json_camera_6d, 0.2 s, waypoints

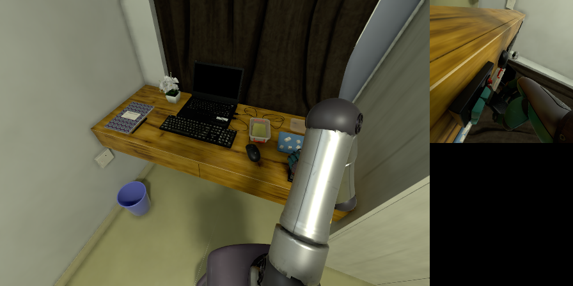R 379 76 786, 33 -46 83, -94 -26 24, 36, tips 14 22 124, 20 72 125, 3 72 126, -13 69 121, -28 68 110. Base. Camera 695, 0 -68 -74
{"arm": {"position": [0.379, 0.076, 0.786], "rotation": [-0.102, 0.853, 0.512, -0.937, -0.255, 0.238], "gripper": 0.036, "thumb": [0.014, 0.022, 0.124], "index": [0.020, 0.072, 0.125], "middle": [0.003, 0.072, 0.126], "ring": [-0.013, 0.069, 0.121], "little": [-0.028, 0.068, 0.110]}, "base": [0.000, 0.000, 0.000]}

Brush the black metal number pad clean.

{"arm": {"position": [0.372, 0.071, 0.754], "rotation": [-0.097, 0.851, 0.515, -0.939, -0.250, 0.236], "gripper": 0.021, "thumb": [0.017, 0.059, 0.110], "index": [0.020, 0.050, 0.118], "middle": [0.005, 0.060, 0.121], "ring": [-0.012, 0.065, 0.120], "little": [-0.028, 0.068, 0.110]}, "base": [0.000, 0.000, 0.000]}
